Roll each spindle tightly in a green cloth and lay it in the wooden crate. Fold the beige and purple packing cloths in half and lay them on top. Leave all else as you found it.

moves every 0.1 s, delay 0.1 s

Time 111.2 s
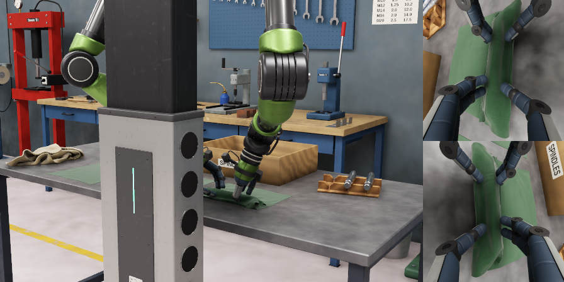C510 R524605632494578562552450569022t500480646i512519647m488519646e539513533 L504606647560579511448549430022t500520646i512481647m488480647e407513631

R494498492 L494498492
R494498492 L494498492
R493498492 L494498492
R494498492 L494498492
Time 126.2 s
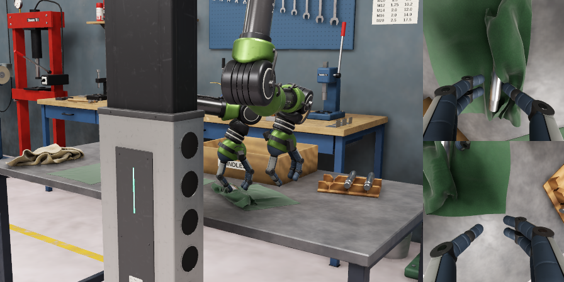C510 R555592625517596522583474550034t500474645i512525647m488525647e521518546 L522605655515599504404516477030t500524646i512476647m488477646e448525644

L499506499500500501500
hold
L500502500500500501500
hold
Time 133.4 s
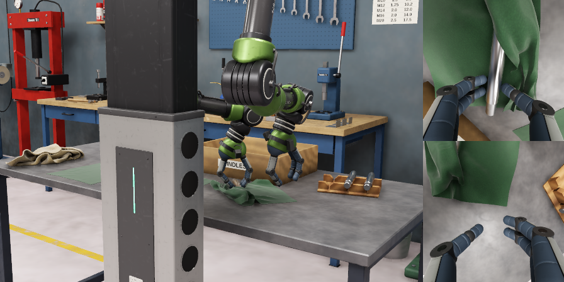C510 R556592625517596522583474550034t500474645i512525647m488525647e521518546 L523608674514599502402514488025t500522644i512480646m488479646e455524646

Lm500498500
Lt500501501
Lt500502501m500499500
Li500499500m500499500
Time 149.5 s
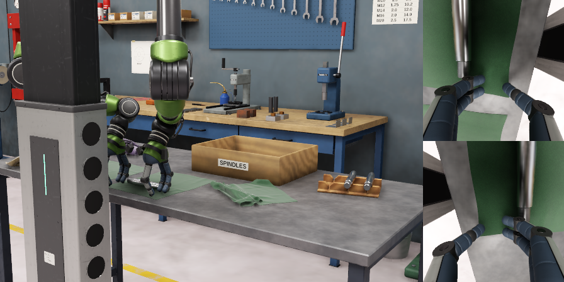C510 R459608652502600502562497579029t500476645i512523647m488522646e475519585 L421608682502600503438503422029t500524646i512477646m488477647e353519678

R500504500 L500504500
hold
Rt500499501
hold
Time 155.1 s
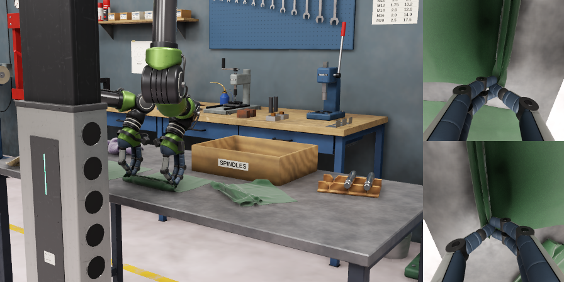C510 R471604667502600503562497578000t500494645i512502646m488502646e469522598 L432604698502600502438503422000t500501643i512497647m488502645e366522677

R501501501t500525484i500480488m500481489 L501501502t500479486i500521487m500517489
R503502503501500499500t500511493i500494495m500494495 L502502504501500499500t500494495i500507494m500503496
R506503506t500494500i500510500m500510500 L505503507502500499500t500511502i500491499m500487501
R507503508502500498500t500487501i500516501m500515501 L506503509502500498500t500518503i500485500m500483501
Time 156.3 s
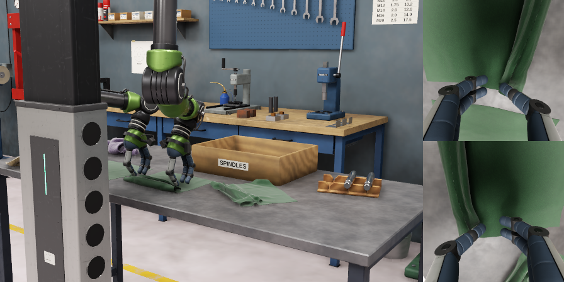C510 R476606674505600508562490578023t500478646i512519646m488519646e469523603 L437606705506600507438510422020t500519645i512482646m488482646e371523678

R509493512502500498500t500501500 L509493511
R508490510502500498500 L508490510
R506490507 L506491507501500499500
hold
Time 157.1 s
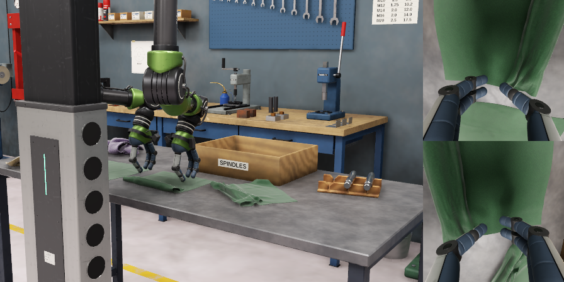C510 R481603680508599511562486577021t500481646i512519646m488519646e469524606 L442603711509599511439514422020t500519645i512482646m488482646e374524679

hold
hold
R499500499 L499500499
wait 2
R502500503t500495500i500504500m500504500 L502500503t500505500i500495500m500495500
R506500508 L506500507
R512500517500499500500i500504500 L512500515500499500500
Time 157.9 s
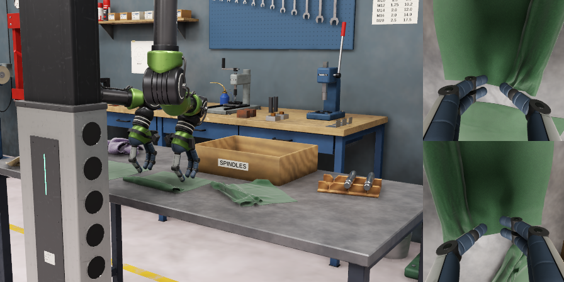C510 R481603680508599511562486577022t500480646i512519646m488519646e470524606 L442603711509599511439514422021t500520645i512481646m488481646e374524679

R517501523499499501500 L518501521499499501500
R520502529 L522502526
R522504530498500501500 L523503528
R522506530498500501500 L522505528498500502500
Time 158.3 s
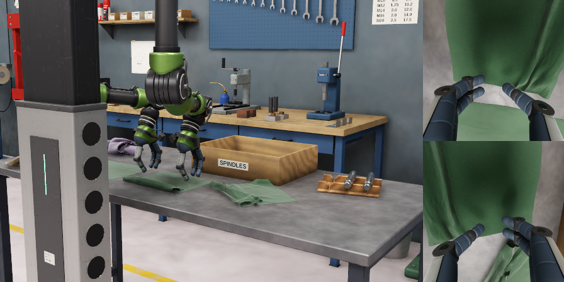C510 R485603687507599510561487578030t500476646i512523646m488523646e471524614 L446603717508599510439513422029t500524645i512477647m488477646e381524683

R522507528497499502500 L521507528497499502500
R517507523497499502500 L517507523497499502500
R513506517 L513506517498499502500
R507503509499500501500 L507503509
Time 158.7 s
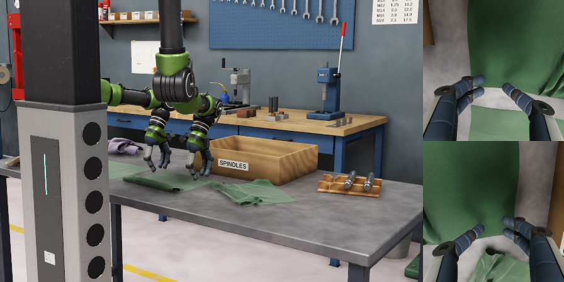C510 R492605695506600508561490579030t500476646i512523647m488523646e475524627 L453605725506600508439510421029t500524645i512477647m488477646e392524690

L503501504
R500500500
hold
hold
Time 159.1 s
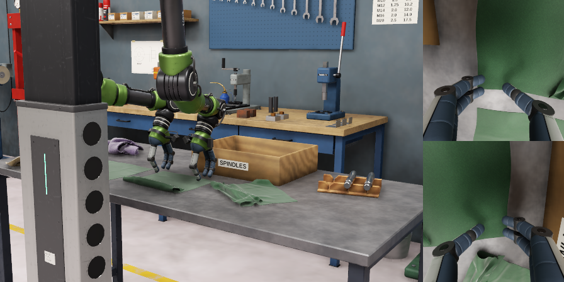C510 R494607699504600506561492579030t500476646i512523647m488523646e476524631 L455606728505600506440508421029t500524645i512477647m488477646e395524692

hold
R500502500499500501500 L501503500499501501500
R500505500498500501500 L502506501497501501500
R499507500497500502500 L503508501497501502500
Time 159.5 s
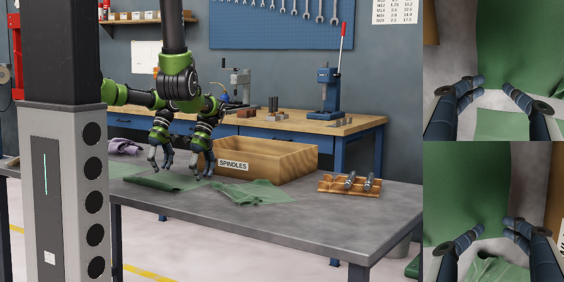C510 R494607699504600506561492579030t500476646i512523647m488523646e476523631 L455606728505600506440508421029t500524645i512477647m488477646e396523692

R499506499 L502507501
R499505499 L500505500499500501500
L500503499
hold
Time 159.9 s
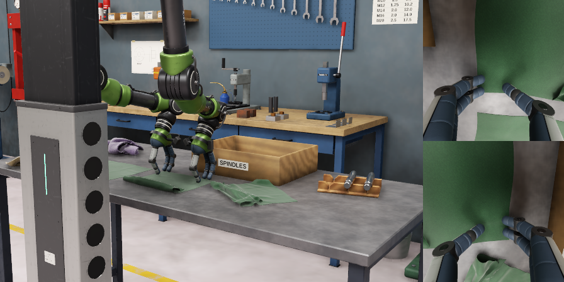C510 R494609699503600503561496579030t500476646i512523647m488523646e477523634 L456609729503600503439504421029t500524645i512477647m488477646e399523695

L499502499500500500500
hold
Lt500502501
hold
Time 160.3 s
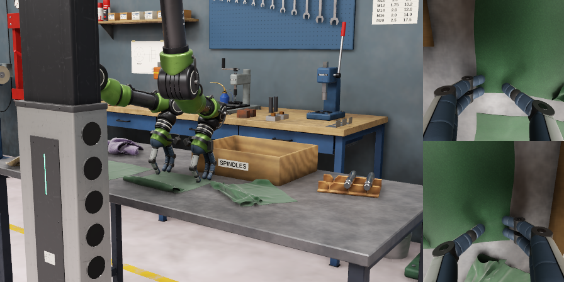C510 R494609699502600503561496579029t500477645i512523647m488523646e478523634 L456609729502600503439504421028t500523645i512477647m488477646e399523695

Lt500502501
Rt500504500i500495500m500496500 L499502499t500497501i500505500m500504500
R499502498 L498502498
R498502497t500504500m500496500 L497502496t500496500m500504500
R497502496t500504500i500495500m500496500 L496502496t500495500i500505500m500505500
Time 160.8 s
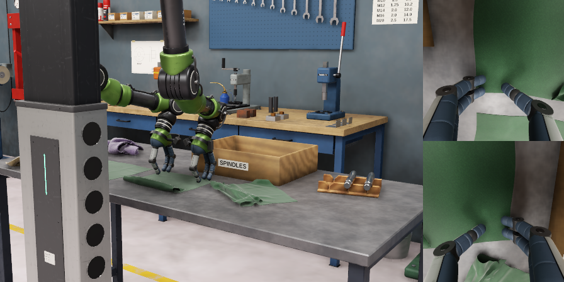C510 R494609699502600503561496579024t500479645i512520647m488520646e478523634 L456609729502600503439503421024t500521645i512480647m488480646e399523695

R497502496i500495500m500496500 L496502496t500496500i500505500
R497502495t500503501i500495500m500496500 L497502496t500496501i500505500m500504500
R497501495t500503501i500495500m500496500 L497502496t500497501i500505500m500505500
R497501495i500495500m500496500 L497502496t500497501i500505500
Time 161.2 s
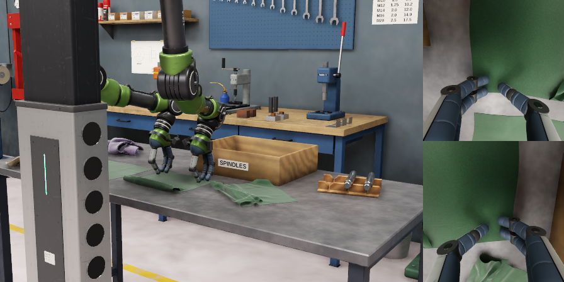C510 R493609698502600503561496579014t500484644i512515647m488516646e477523633 L455609727502600503439504421013t500515645i512485647m488484646e398523694

R497502495t500503501i500495500m500496500 L496502495t500496501i500505500m500505500
R497502495t500503501i500495500m500496500 L496502495t500496501i500505500m500505500
R497501495t500503501i500495500m500496500 L496502495t500496501i500505500m500505500
R497501495t500503501i500495500m500496500 L496502496t500496500i500505500m500505500
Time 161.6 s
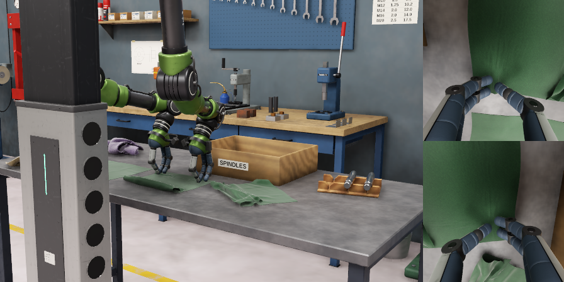C510 R492609696502600503561496579004t500489645i512509647m488512646e476523631 L454609726502600503439504421002t500509645i512491647m488489647e397523693

R497501496t500503501i500495500m500496500 L497502496t500496500i500505500m500505500
R497502496t500504501i500494500m500496501 L497502496t500496501i500505500m500505500
Rt500504500i500494499m500496500 Li500506500m500505500
Rt500505500i500495499m500495500 Lt500496500m500506499
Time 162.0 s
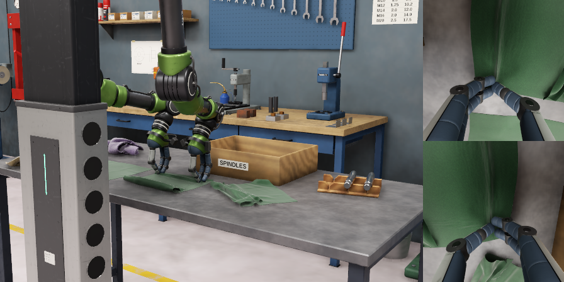C510 R492609696502600504561496579000t500494645i512505647m488508647e476524630 L454609725503600503439504421000t500505645i512495647m488494647e396523692

Rm500494500 Lt500494497i500507497m500506497
Rt500501500i500497499m500499500 Lt500482489i500516491m500516492
Rt500513493i500487494m500490495 Lt500472481i500525486m500524487
Rt500524485i500478488m500481489 Lt500470480i500526485m500525486
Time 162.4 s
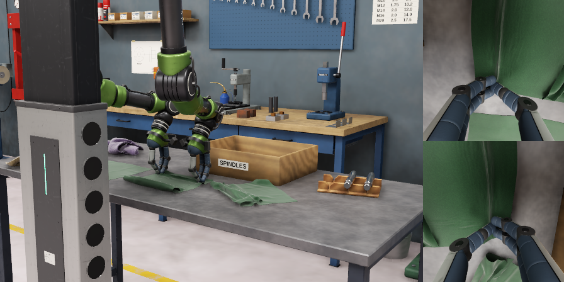C510 R491609695502600504561496579000t500495646i512505648m488505648e476524630 L454609725503600503439504421000t500503645i512496647m488496647e395524692

Rt500530479i500473484m500475485 Lt500472481
Lm500521487
hold
R498497496501500499500t500524483i500478487m500481488 L496498497501500499500
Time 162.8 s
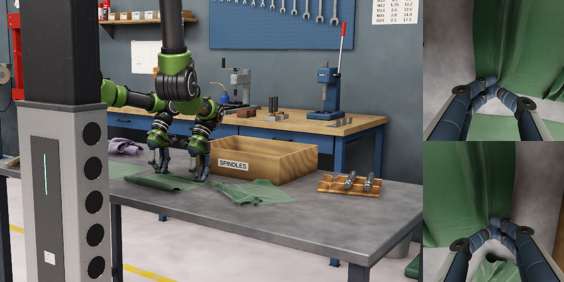C510 R491609695502600504561496579000t500501643i512500645m488499645e476524630 L454609725503600503439504421000t500500644i512497647m488501645e395524692

R496489494503500497500t500520486m500485491 L494493495503501498500
R494482492506500495500i500485491 L493485493506501496500
R494476492508500493500t500518487 L493478493509501494500m500518489
R493470490510500492500 L492471491511500492500t500477483
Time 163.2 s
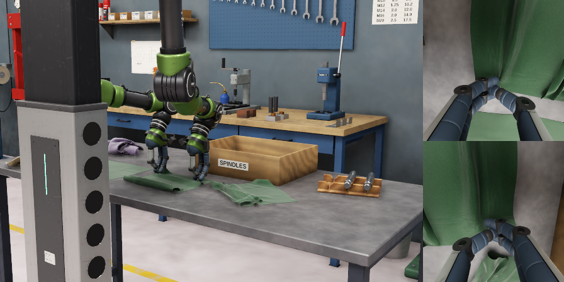C510 R491607694505600506561492579000t500506640i512493642m488495642e474524625 L453607724505600505438507422000t500497642i512500645m488502644e392524690

R492464489512501491500 L491467490512500490500
R492468490510500492500t500489505i500509504m500509504 L492470491510500492500
R495479493i500510504 L495481494
R498491497503500498500t500489505i500510504m500508504 L498491498
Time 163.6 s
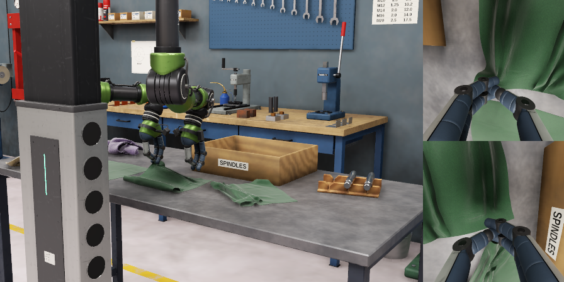C510 R489597691514597518560477577000t500505641i512495643m488496643e471524612 L450598722514597518440522424000t500497642i512501645m488502644e380524682

Rt500491504m500508504
Rt500491503
Ri500510504m500508504
Rt500490503
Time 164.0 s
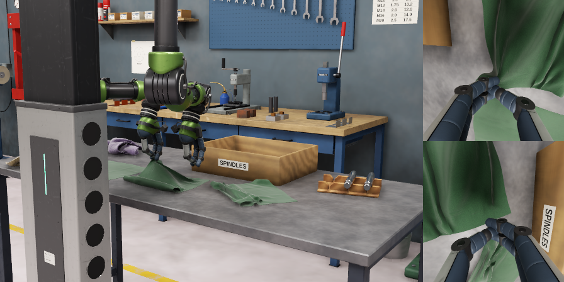C510 R488594691516597520560474576000t500503642i512495643m488497643e470524610 L450596721515597520440525424000t500497642i512501645m488502644e378524681

Rt500491503i500510504
hold
Rt500492503
Rm500509504
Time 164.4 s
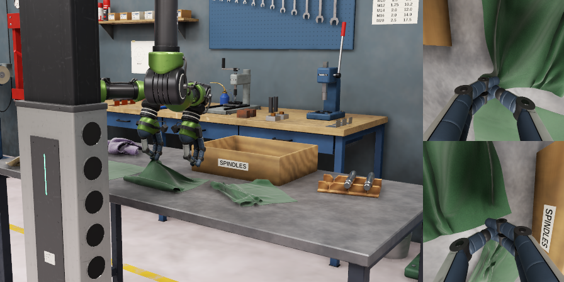C510 R488594691516597520560474576000t500502641i512495643m488497643e470524610 L450595721516597520440525424000t500497642i512501645m488502644e378524681

Rt500492502
hold
Ri500511505
Rt500492502m500510504
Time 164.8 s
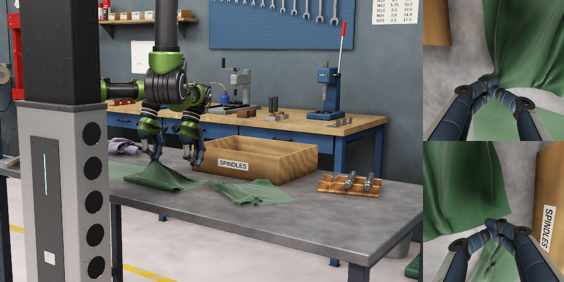C510 R488595691516597520560474576000t500502640i512494642m488496643e470524610 L450596721515597520440525424000t500497642i512502645m488502644e378524681

Rt500487504i500517508m500518508
Rt500470510i500540513m500535512
Rt500436509i500568511m500562511
Rt500429506i500577505m500570504
Rt500446495i500552493m500546495
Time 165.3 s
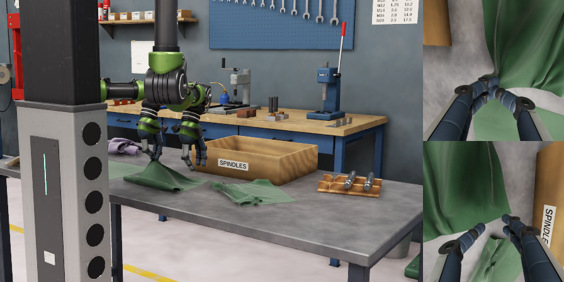C510 R488595691516597520560474576058t500462651i512538656m488537656e470524610 L450596721515597520440525424000t500497642i512502645m488502644e378524681

Rm500523494
Rt500488496m500512496
Ri500505498m500509497
Rt500503500i500498499m500502498
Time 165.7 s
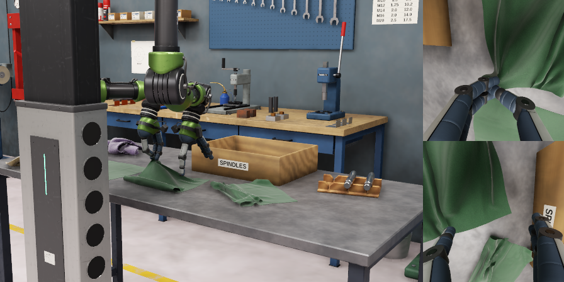C510 R488595691516597520560474576126t500423645i512574648m488572649e470524610 L450596721515597520440525424000t500497642i512502645m488502644e378524681

R499500500t500513501i500488500m500490499
R499501501499499500500i500488499m500488499
R499502502t500512500
R500503503499498501500t500511500i500493499m500498497
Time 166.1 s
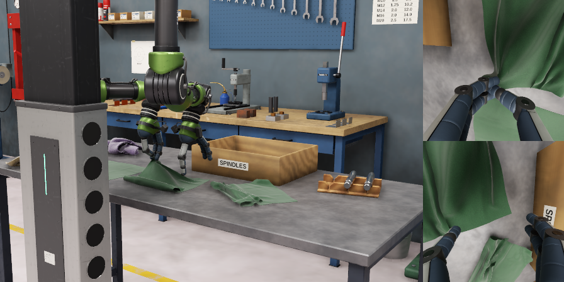C510 R488595691516597520559475576111t500435646i512563648m488562649e470524610 L450596721515597520440525424000t500497642i512502645m488502644e378524681

R500503504498498501500t500511500i500490500m500493499
R501504505498497502500t500512500i500489500m500491499
R501504505t500512500i500489499m500490499
R501504505498497502500t500512500i500490500m500490500
